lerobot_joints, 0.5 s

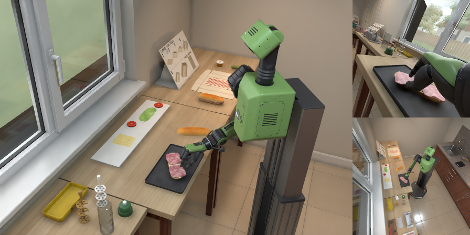R joints -47 25 114 2 31, 294 -215 55, 49 24 -84, 87 0 50, 7, tips 15 31 124, 15 63 128, 6 44 74, -10 40 65. Torso joints 855. Base. Camera 606 1194 1281, -15 -82 -55, -99 17 2
{"j1.pos": -46.8, "j2.pos": 25.1, "j3.pos": 114.4, "j4.pos": 2.5, "j5.pos": 30.9, "grip.pos": 7, "thumb_x.pos": 14.8, "thumb_y.pos": 31.3, "thumb_z.pos": 124.4, "index_x.pos": 14.9, "index_y.pos": 62.9, "index_z.pos": 127.5, "middle_x.pos": 6.2, "middle_y.pos": 43.6, "middle_z.pos": 73.5, "ring_x.pos": -9.8, "ring_y.pos": 40.1, "ring_z.pos": 65.5, "t1.pos": 854.5, "forward.pos": 0.0, "left.pos": 0.0, "turn_left.pos": 0.0}

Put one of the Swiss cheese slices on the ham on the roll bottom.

{"j1.pos": -49.9, "j2.pos": 31.8, "j3.pos": 116.0, "j4.pos": 7.0, "j5.pos": 40.6, "grip.pos": 9, "thumb_x.pos": 14.9, "thumb_y.pos": 30.3, "thumb_z.pos": 124.4, "index_x.pos": 14.9, "index_y.pos": 63.5, "index_z.pos": 125.1, "middle_x.pos": 6.2, "middle_y.pos": 43.6, "middle_z.pos": 74.1, "ring_x.pos": -9.8, "ring_y.pos": 40.1, "ring_z.pos": 65.2, "t1.pos": 854.5, "forward.pos": 0.0, "left.pos": 0.0, "turn_left.pos": 0.0}
